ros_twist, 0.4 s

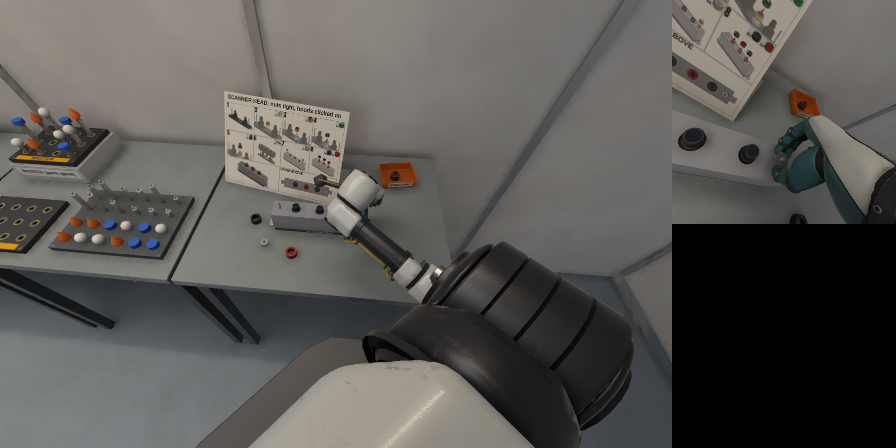R 392 -453 913, 1 0 -100, 46 -89 1, 17, tips 15 30 124, 24 61 126, 6 62 125, -10 43 56, -22 41 51. Base. Head -41 53. Camera 47 -54 1539, 45 -40 -80, -66 -75 0

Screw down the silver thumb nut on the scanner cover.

twist: {linear: {x: 0.001, y: 0.001, z: -0.001}, angular: {x: 0.02, y: -0.01, z: -1.80}}
gripper: {position: 0.002}
thumb: {thumb_x: 0.000, thumb_y: 0.000, thumb_z: 0.000}
index: {index_x: 0.000, index_y: 0.000, index_z: 0.000}
middle: {middle_x: 0.000, middle_y: 0.000, middle_z: 0.000}
ring: {ring_x: 0.000, ring_y: 0.000, ring_z: 0.000}
little: {little_x: 0.000, little_y: 0.000, little_z: 0.000}
cmd_vel: {linear: {x: 0.000, y: 0.000}, angular: {z: 0.000}}
head: {pan: 0.00, tilt: 0.00}
